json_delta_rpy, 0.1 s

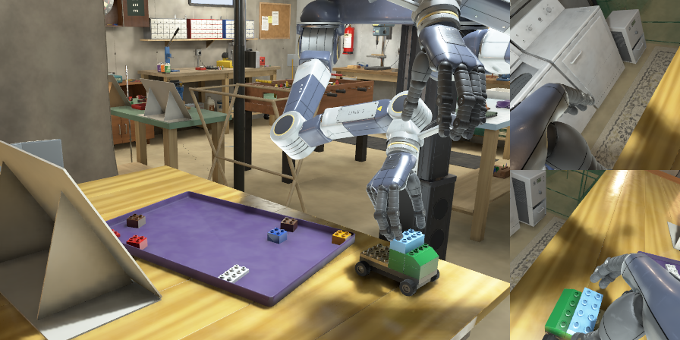R 298 303 1078, -3 35 -94, 99 13 1, 69, tips 17 5 125, 24 89 125, 7 89 125, -10 42 57, -22 41 51. L 405 402 1299, 15 -7 -99, -39 -92 1, 96, tips 15 12 123, 21 -106 124, 4 -106 125, -13 -107 122, -28 -104 102. Base. Camera 1008 854 1426, -54 -80 -27, -83 56 1

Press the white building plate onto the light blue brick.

{"right": {"position": {"x": 7.5, "y": -4.7, "z": 4.7}, "grip": 0.78, "thumb": {"thumb_x": 0.0, "thumb_y": 1.1, "thumb_z": 0.0}, "little": {"little_x": 0.9, "little_y": -0.5, "little_z": 0.4}}}
